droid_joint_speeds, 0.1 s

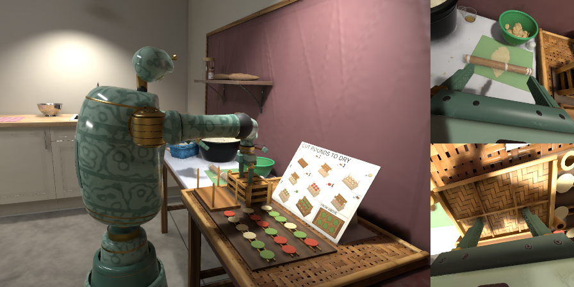R joints 100 -1 -108 63 -107 89 37, 544 22 130, -1 -1 -100, -1 -100 1, 82. L joints 39 98 -52 136 38 -50 -90, 460 403 203, 77 4 -64, 5 -100 -1, 110. Torso joints 290. Base. Camera -45 -1102 563, 35 91 -21, 93 -35 3

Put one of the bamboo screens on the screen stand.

[0.01, 0.01, 0.00, 0.02, 0.00, 0.00, 0.01, 0.25, 0.00, 0.01, 0.00, 0.01, 0.00, 0.00, 0.01, 0.00, -0.001, 0.000, 0.000, 0.00]
